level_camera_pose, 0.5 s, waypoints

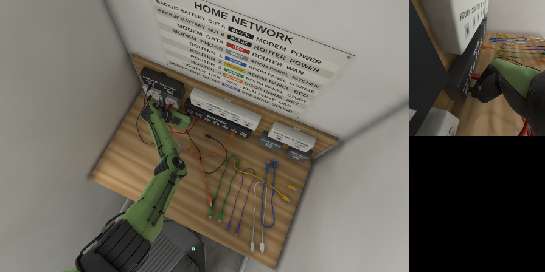R -86 1193 488, 18 86 48, 86 10 -50, 0, tips 15 38 123, 16 58 125, 7 46 63, -10 43 55. Base. Camera 2063, -1 95 31, 100 1 0
R478798372518586548586510450000t500500500i500500500m500500500r500500500 B500500500

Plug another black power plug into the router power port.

R479798375517585549586511451000t507532483i508466480r500501500
